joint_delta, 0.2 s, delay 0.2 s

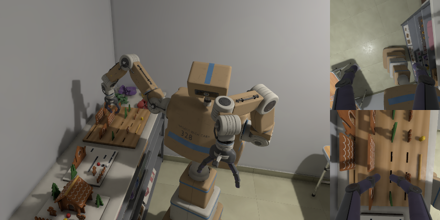R joints 16 138 -94 100 -29 28 -37, -84 -695 157, -23 -7 -97, -30 95 0, 20, tips 0 -19 145, 0 18 146. L joints 155 -2 -146 73 -67 76 -124, 398 187 400, 0 0 -100, 0 -100 0, 126, tips 0 75 146, 0 -74 147. Torso joints 538. Base. Camera 1103 314 1094, -76 -39 -51, -47 88 3

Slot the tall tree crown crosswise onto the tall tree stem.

R569478322433558477405500t500500500i500500500
